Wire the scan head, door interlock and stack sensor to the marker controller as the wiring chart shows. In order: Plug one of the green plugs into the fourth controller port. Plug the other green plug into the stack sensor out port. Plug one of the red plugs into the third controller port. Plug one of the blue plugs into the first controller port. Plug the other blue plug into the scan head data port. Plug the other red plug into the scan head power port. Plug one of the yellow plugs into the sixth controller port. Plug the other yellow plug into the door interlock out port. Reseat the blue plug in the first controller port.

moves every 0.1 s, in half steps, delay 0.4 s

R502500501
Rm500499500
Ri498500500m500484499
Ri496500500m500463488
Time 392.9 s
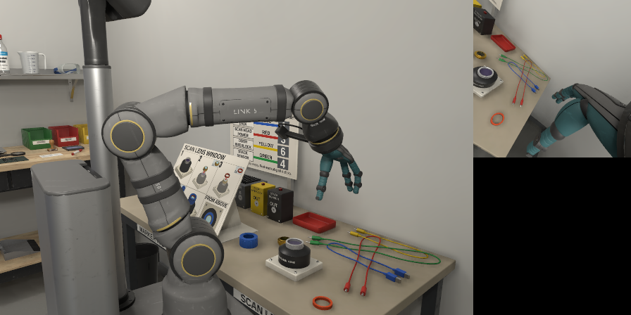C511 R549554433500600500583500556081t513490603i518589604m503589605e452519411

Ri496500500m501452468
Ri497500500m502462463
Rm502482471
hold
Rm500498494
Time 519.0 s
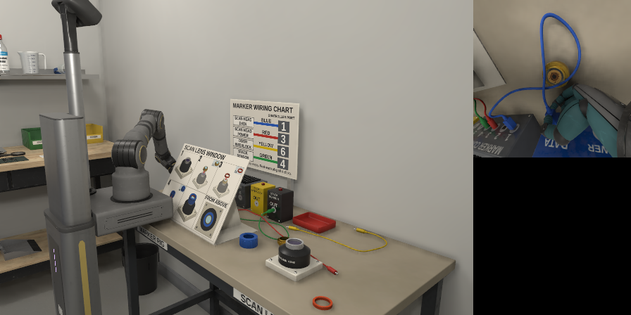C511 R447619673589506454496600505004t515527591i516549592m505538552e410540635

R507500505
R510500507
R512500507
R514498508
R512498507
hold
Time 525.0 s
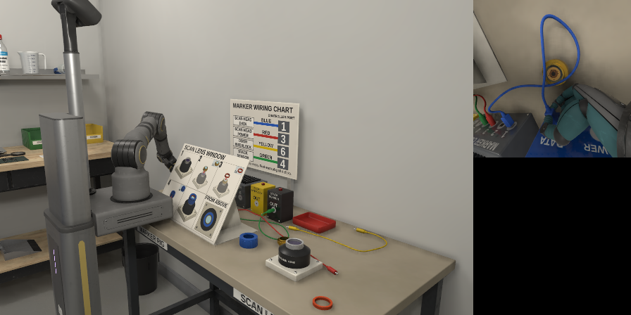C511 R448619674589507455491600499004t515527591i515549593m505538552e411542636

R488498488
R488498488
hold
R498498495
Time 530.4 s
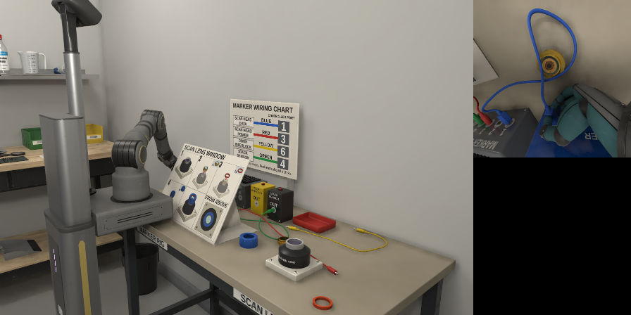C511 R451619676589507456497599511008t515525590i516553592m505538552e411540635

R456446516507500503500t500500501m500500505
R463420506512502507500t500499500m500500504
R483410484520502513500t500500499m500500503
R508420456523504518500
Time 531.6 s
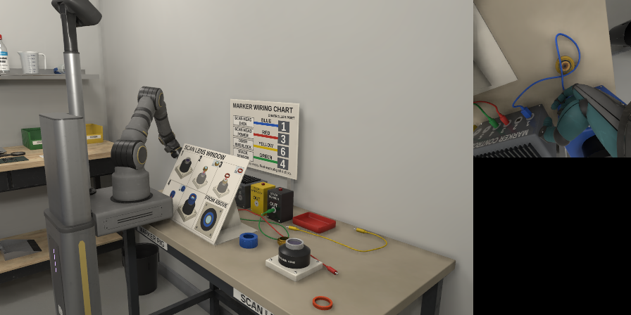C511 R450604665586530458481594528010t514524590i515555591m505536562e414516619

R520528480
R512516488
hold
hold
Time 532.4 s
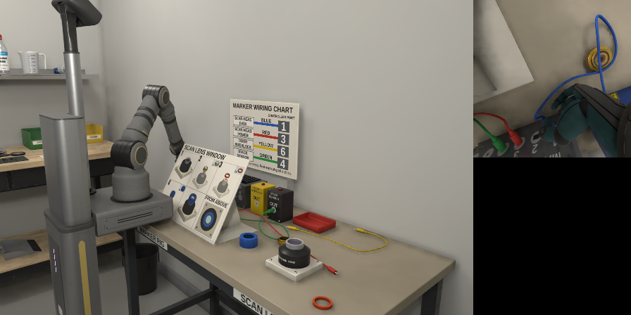C511 R461617652582540459472590533010t514524590i515555591m505536562e420515615

R529512489
R519508491
hold
hold
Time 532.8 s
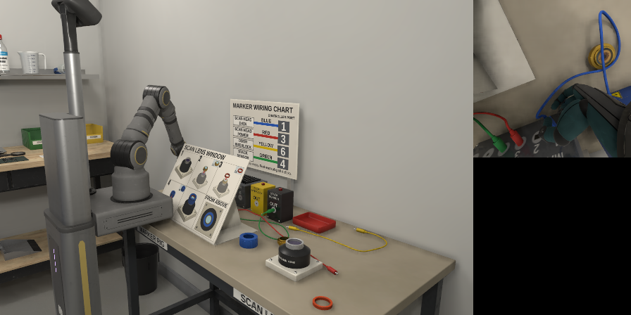C511 R463618651582540459472590533010t514524590i515555591m505536562e420515615

hold
Rt500502500i500498500
Rt500505500i500495500
hold
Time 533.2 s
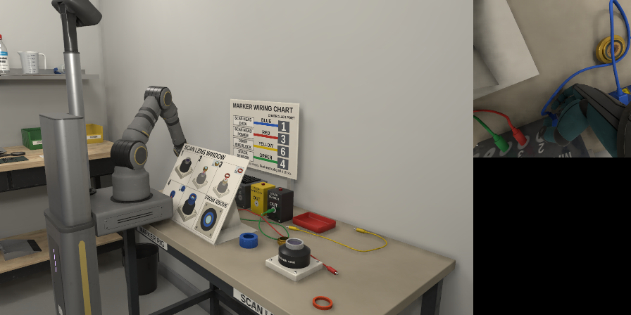C511 R466619650582540459472590533010t514524590i515555591m505536562e422516615

Ri500495500
Ri500496500
hold
Rt500501500i500498500
Rt500502500
Rt500500499i500498499
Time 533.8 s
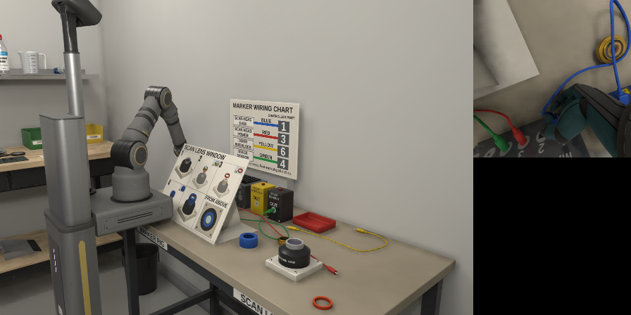C511 R466619650582540459472590533004t514528590i515551592m505536562e422516615

Rt501506497i502493496m500500499
Rt501500500i500499500m500500501
Rt501505498i501496498m500500499
Rt501509496i501492496m500500497
Rm500500497
Rm500500497
Rt501507497i501493496m500500497
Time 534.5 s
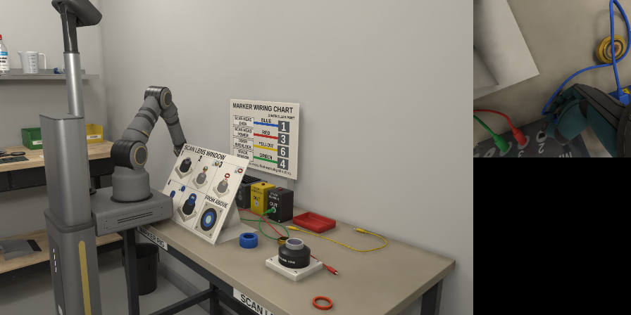C511 R466619650582540459472590533000t515530589i516546591m505536562e422516615

Rt500505498i500495497
Rt500503499i500496498m500500497
R505500504i500497499
R507500509t500501500i500498499m500501498
R510500513i500499499m500501500
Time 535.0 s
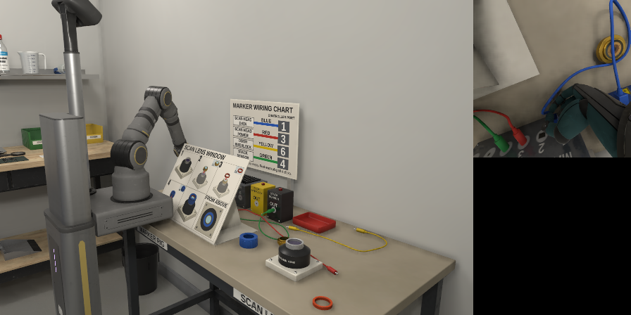C511 R466619650582540459472590533000t515531589i517546591m505536558e422516615

R512500514m500500502
R512500514t499501500i500499500m500500503
R512498512i500498500m500499503
R511498509t499503499i500497499
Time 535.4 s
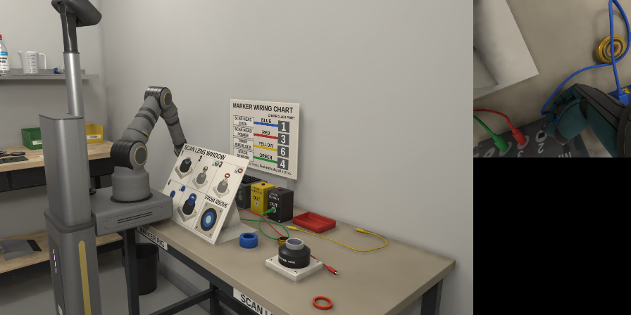C511 R466619650582540459472590533000t515531590i516546592m505537555e422516615

R506498502t500503499m500500499
R503498499
R499498497
Rt500502499
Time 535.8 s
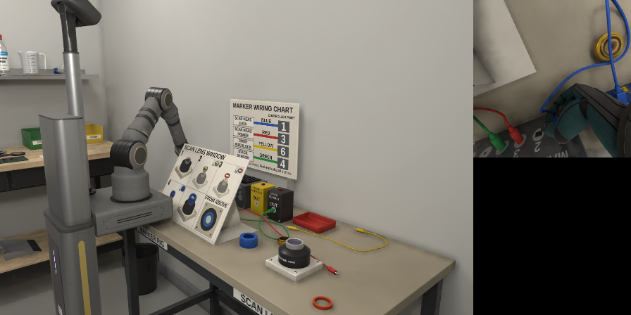C511 R467620652582540459472590533000t515530590i516546592m505536558e423517616

Rm500500501
Ri500498499
hold
R501500498t499501500m500500502
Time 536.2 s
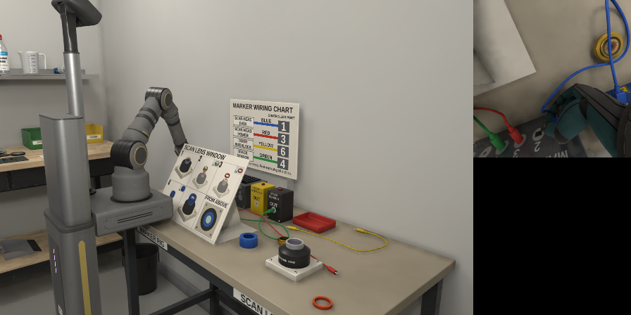C511 R467619652582540459472590533000t515531590i515547592m505537557e422517616

hold
Rt500503499i501496498
Rt501510495i502490494
Rt503517490i504484489m500500498
Rt503521486i504481485
Rm500500497
R505498504m500500497
R508498508
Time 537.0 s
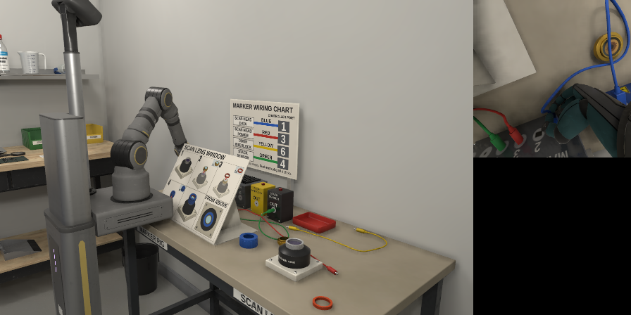C511 R467619652582540459472590533000t515531590i516546592m505537559e422516616

R509500510m500500498
R512500512m500501498
hold
hold
hold
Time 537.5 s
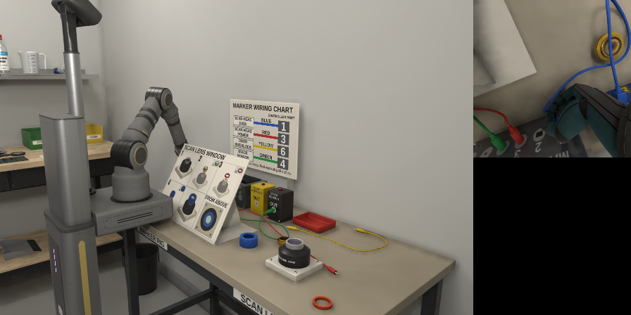C511 R467619651582540459472590533000t515532590i516545591m505537555e422517616

R511498509
R512498512
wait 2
R508498508503500499500
R504498502
R500498500
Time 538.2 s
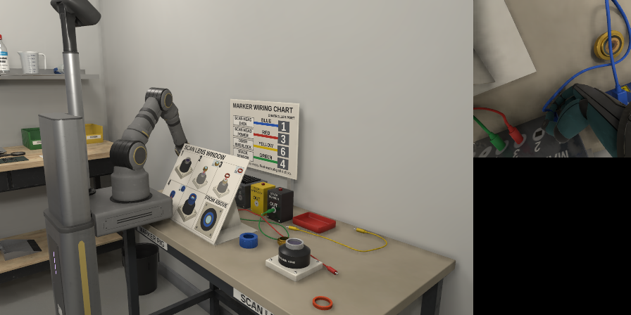C511 R467620652582540459472590533000t516533589i516545591m505538553e423517616

R497498497
hold
hold
hold
hold
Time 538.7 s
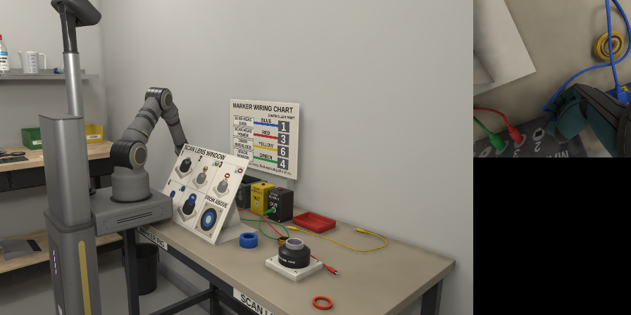C511 R467620652582540459472590534000t516533589i516545591m505538553e422517616

hold
R498500499
R497500497
hold
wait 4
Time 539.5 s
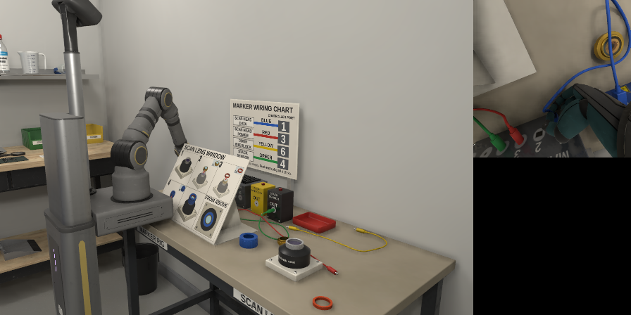C511 R467620651582540459473590534000t515533590i516545591m505538553e422516616

R501498498
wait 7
Rt503518488i504482487
Rt502512492i503488491m500500502
Rt500501498i500499497m500500505
Rt500494501i499507500m500499508
Rt500493501i499508500m500499504
Rt500493502i499507501m500500502
Rt500496501i499503501m500500502
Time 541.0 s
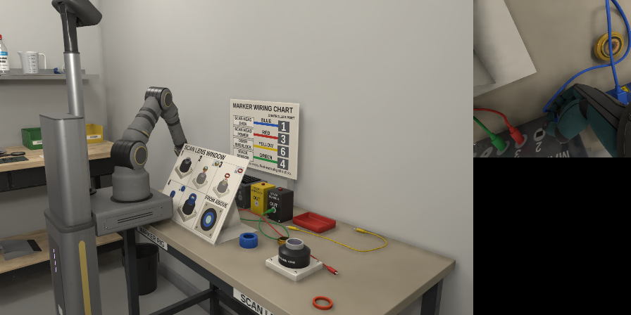C511 R467619651582540459473590534000t515533590i516546591m505538554e422516616

Rt500499500
R497496501i500499500m500500503
R484484506
R470472513503500503500
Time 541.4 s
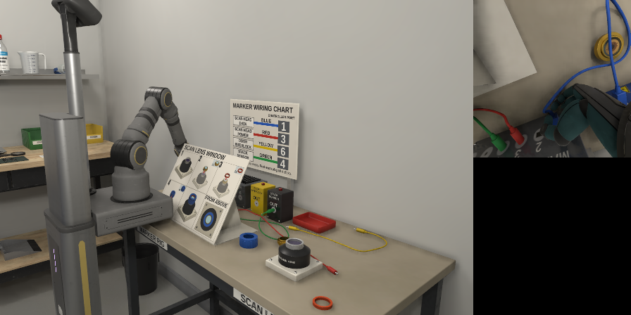C511 R467619651582540459473590534007t514526591i515554591m505537560e422516616

R473470517512498514500
R486478518522498525500
R503500512533496540500
R514518504539494550500
R516520489541488557500
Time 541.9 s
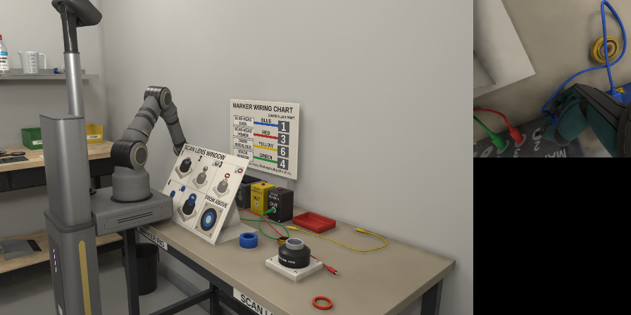C511 R465618652582541459472590534007t514526590i515553592m505537563e421515615

R512510472540484559500
R508494457539478561500
R503480447535476561500
R499472443531474559500
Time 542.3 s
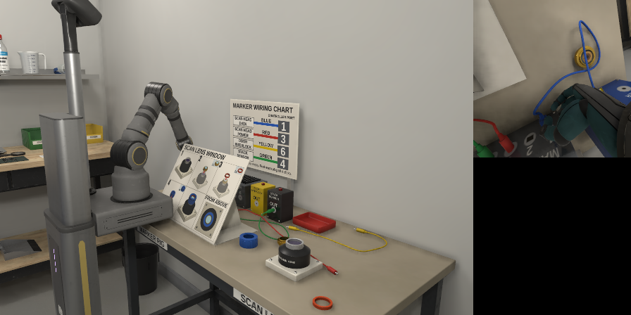C511 R463617655574559468457578545007t514526590i515553592m505537563e425512609

R496470448525474552500
R496476463518480538500
hold
hold
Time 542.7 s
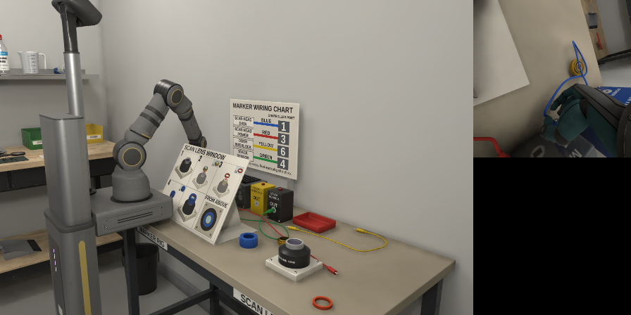C511 R463619651556582485434554552007t514526590i515553592m505537563e437511592

hold
hold
hold
hold
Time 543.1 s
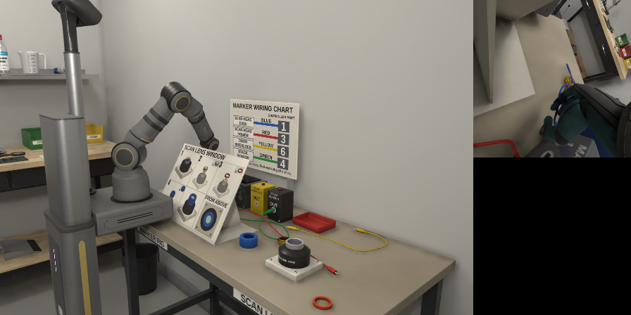C511 R462615644532595503417527548007t514526590i515553592m505537563e445513578

hold
hold
R500498500
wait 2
Ri500499499
B500496500
B500488500
R502498496i500499500 B500480500
B500472500
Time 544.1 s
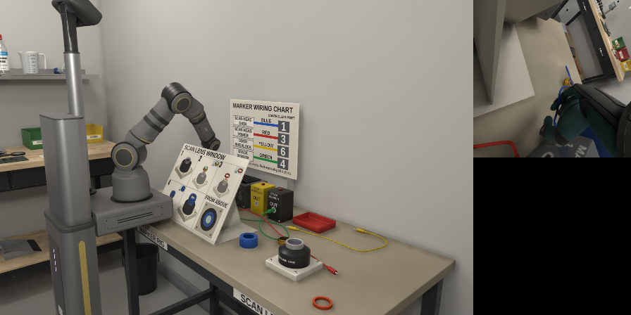C511 R462615644531595504416526547007t514526590i515553592m505537563e446514577

B500465500
B500457500
B500451500
B500444500
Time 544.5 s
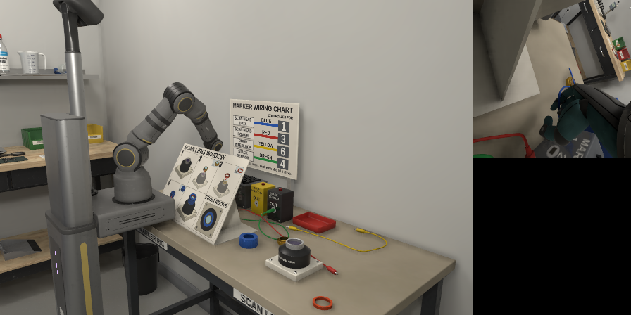C511 R465615639531595503416526547007t514526590i515553591m505537563e448514574

Rm499499499 B500439499
Rm499499498 B500434499
Ri501496499 B500431500
Ri501493498 B500428500
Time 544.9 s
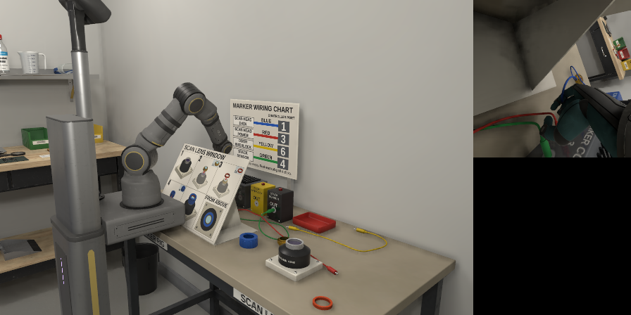C511 R476615626531595503416526548008t514526590i514554592m506538564e459514561

Ri501495499m500500501 B500425500
Ri500499500m500500501 B500424500
Ri500501500 B500424500
B500425500
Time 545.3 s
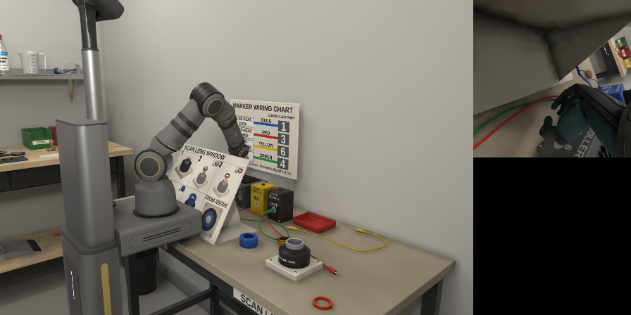C511 R494615605532595502416527548007t514526590i515554592m505536562e475514542

Ri500501500 B500426500
B500428500
B500432500
B500436500
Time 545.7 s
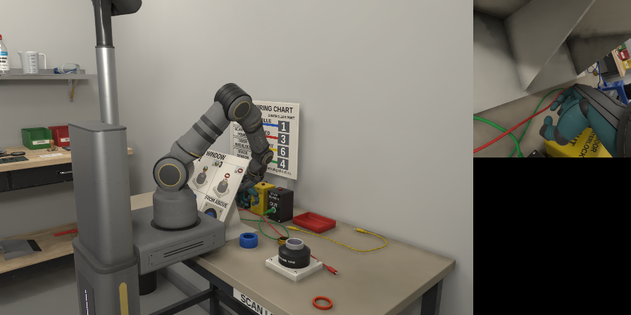C511 R514615580531595503416526548006t514526590i515552591m505536562e495514517

B500440500
B500446500
B500452500
B500459500
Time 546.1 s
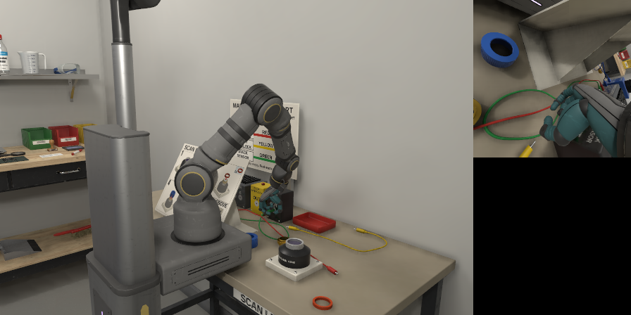C511 R532615558531595504416525548007t514526590i515553591m505536562e514514494

B500466500
B500474500
B500482500
B500490500
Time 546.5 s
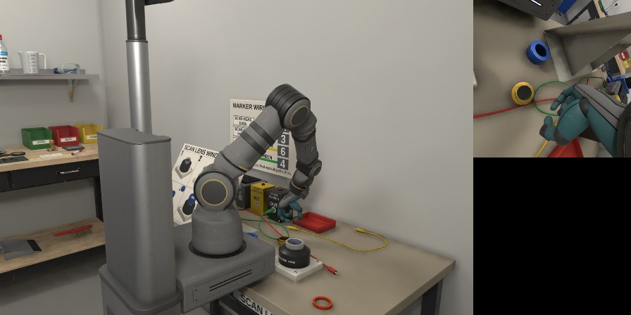C511 R546615541531595504416525548007t514526590i515553591m505536563e528514476

hold
hold
hold
hold
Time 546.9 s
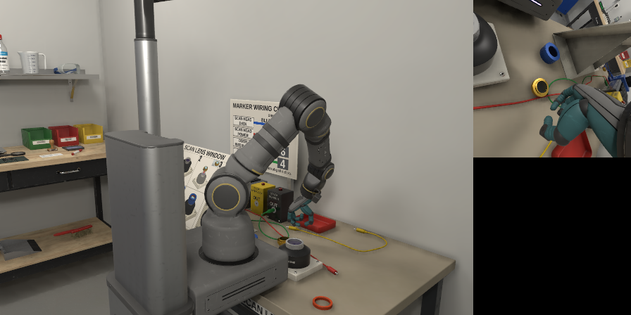C511 R552615534531595504416525548007t514526590i515553591m505536563e535514467

hold
R503494482502484510500
R505490463504468521500
R510486441504452530500
R511484430505442535500
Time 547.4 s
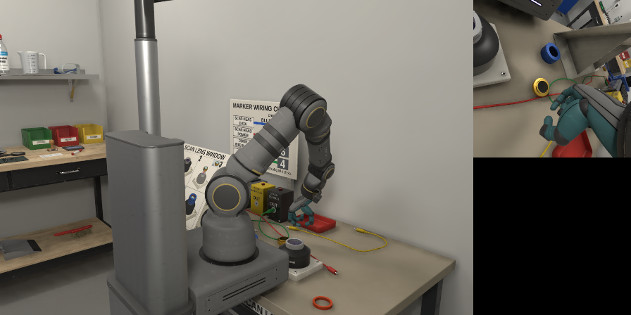C511 R552615533531595504416526547007t514526590i515553591m505536563e536514467

R512486418498436534500
R513490410494430530500
R518498399489428521500
R524508390487426514500
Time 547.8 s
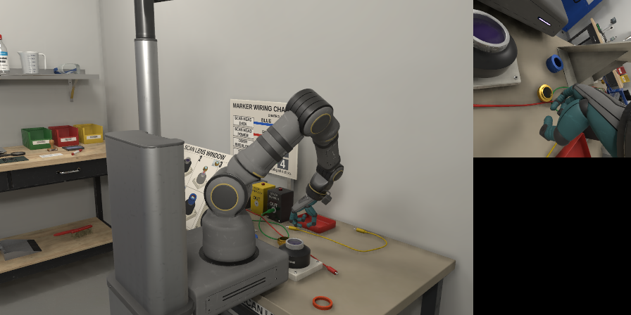C511 R552614529522597508409518537007t514526590i515553591m505536563e539516463

R531518389488428508500
R534524392488430503500
R533534403488436502500
R530540415489444500500
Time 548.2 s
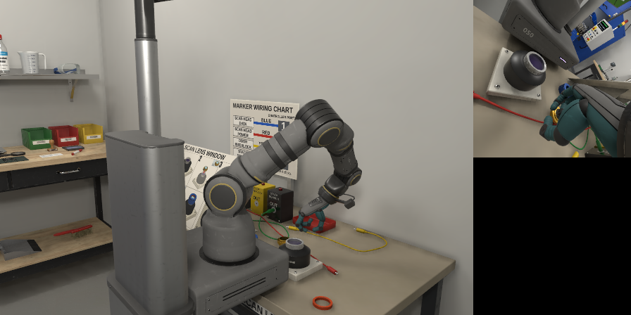C511 R553612516503599511400502502007t514526590i515553591m505536563e544522458

R524544439493460501500
R516542459496474500500
R510532478496486498500
R505522489498492499500
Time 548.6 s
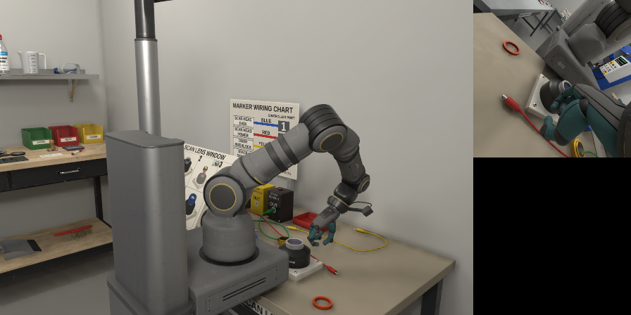C511 R558616497496600505408498461007t514526590i515553591m505536563e545525457

hold
hold
hold
hold
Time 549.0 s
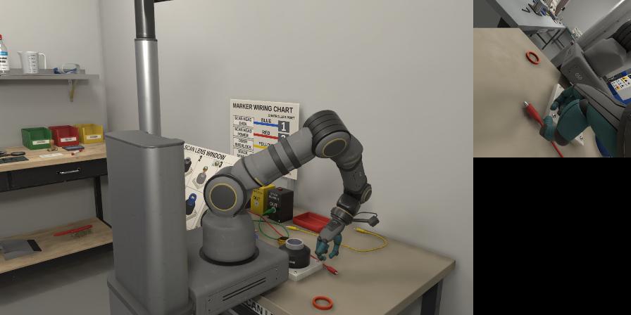C511 R561622491495600502414496449007t514526590i515553591m505536563e548528457

R502518505
R503532508499498497500
R502540510
R501536507
R500524504
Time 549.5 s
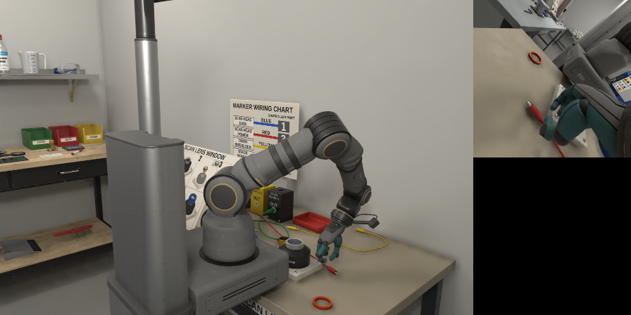C511 R561624490495600501415496447007t514526590i515553591m505536563e548529457

hold
Rt500502500i500498500
Rt500505500i500496500
Ri500495500
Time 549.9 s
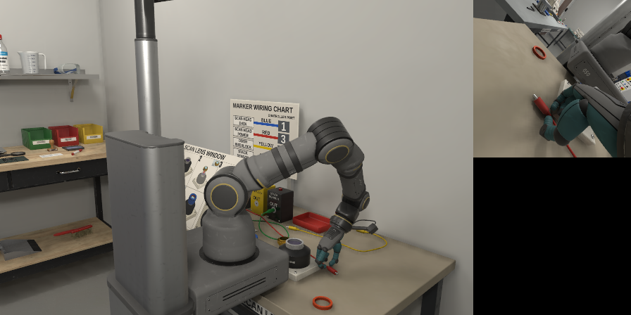C511 R561629491496600501416497446007t514526590i515553591m505536562e550532459

Ri500495500
Rt500502500i500495500
R502508501t500502500i500495500
Rt500503500i501495500
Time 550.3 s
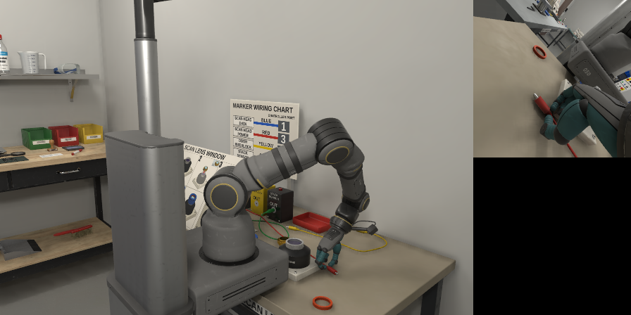C511 R561629491495600501416496446003t514528590i515551591m505536562e551533459

Rt501502498i501497498
R502506501m500500499
R502496501t501504497i501495497m500500498
R502482501t500505498
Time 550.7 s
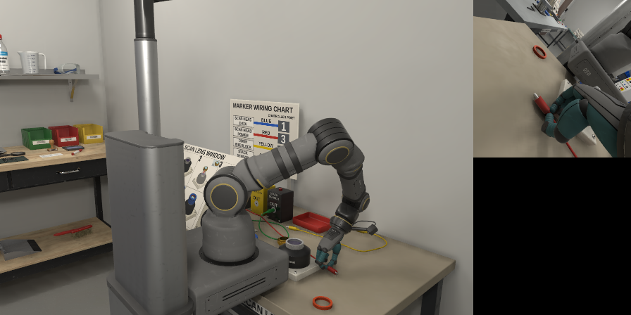C511 R561629491495600501416496446000t514531591i515546592m505536562e551533459

R502456501t500506498m500500498
R500434500500500500500i501494497m500500498
R498442499t501507497
R500464500i501493496m500500497
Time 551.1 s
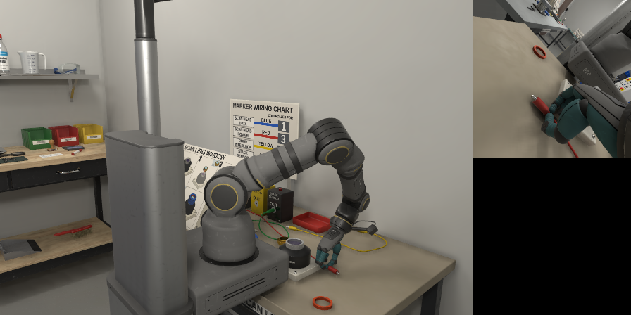C511 R561629491496600501416497446000t515531590i516545591m505537561e551533459

Rt501508496i501492495
Rm500500497
R500498500t501509495i500491494
Rt501510495m501500498
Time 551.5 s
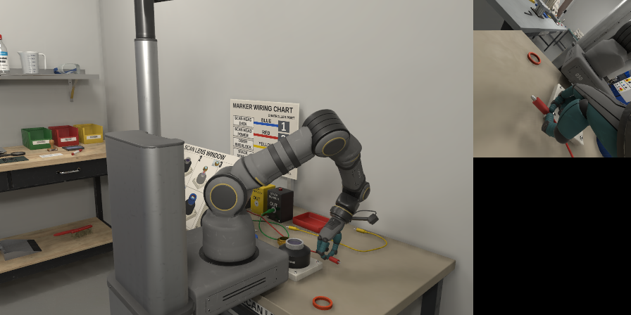C511 R561621491496600501416497446000t515531591i517545592m505537559e548528458

R500498500
R500484504501504498500m500500498
R501464513504510495500
R503446534509524484500
